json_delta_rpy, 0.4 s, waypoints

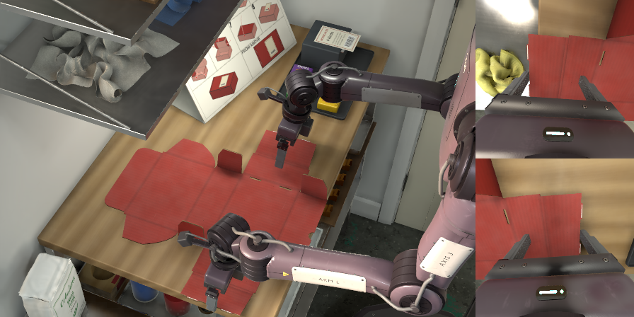R 471 -207 852, 10 3 -99, -5 -100 -4, 102. L 491 212 853, 11 -5 -99, -4 -100 4, 102. Base. Camera 207 915 2135, 22 -62 -76, -94 -33 0

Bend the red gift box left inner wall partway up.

{"right": {"position": {"x": -0.8, "y": 31.9, "z": 33.7}, "rotation": {"roll": 3.2, "pitch": -6.8, "yaw": -0.2}, "grip": 0.91}, "left": {"position": {"x": -3.1, "y": -31.9, "z": 33.1}, "rotation": {"roll": -3.0, "pitch": -6.1, "yaw": 0.5}, "grip": 0.91}, "base": {"forward": 0.1, "left": 0.0, "turn_left": 0.0}}
